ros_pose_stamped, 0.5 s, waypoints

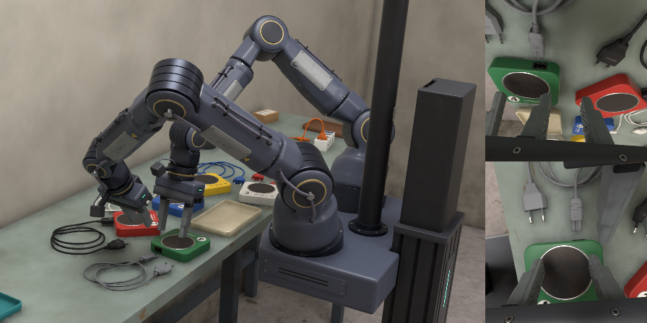R 383 173 64, 1 22 -98, 100 -7 0, 51. L 448 211 86, -5 -57 -82, 100 -8 0, 34. Camera -495 1577 813, 43 -84 -33, -88 -47 6
right_pose: {position: {x: 0.3832, y: 0.1726, z: 0.0645}, orientation: {x: -0.728, y: -0.677, z: -0.080, w: 0.076}}
right_gripper: {position: 0.0513}
left_pose: {position: {x: 0.4481, y: 0.2106, z: 0.0861}, orientation: {x: 0.700, y: 0.649, z: -0.220, w: 0.201}}
left_gripper: {position: 0.0339}

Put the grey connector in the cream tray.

right_pose: {position: {x: 0.4088, y: 0.2427, z: 0.0525}, orientation: {x: -0.734, y: -0.679, z: 0.002, w: -0.002}}
right_gripper: {position: 0.0337}
left_pose: {position: {x: 0.5423, y: 0.2620, z: 0.0902}, orientation: {x: 0.700, y: 0.649, z: -0.221, w: 0.201}}
